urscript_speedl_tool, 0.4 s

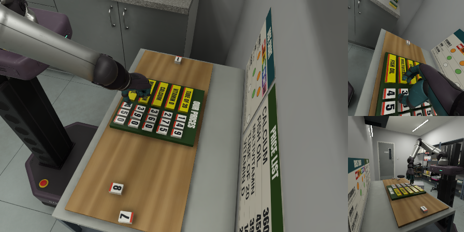R -92 608 540, -1 100 1, 64 0 77, 39, tips 15 19 124, 24 74 125, 6 74 125, -10 40 66, -21 39 60. Base. Camera 682, 6 79 61, 100 -7 0

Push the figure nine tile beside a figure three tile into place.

speedl(in_tool([-0.047, -0.030, 0.002, 0.00, 0.00, 1.30]), a=5)
rq_move(151)
set_thumb([0.000, 0.000, 0.000])
set_index([0.000, 0.000, 0.000])
set_middle([0.000, 0.000, 0.000])
set_ring([0.000, 0.000, 0.000])
set_little([0.000, 0.000, 0.000])
set_base([0.000, 0.000, 0.000])
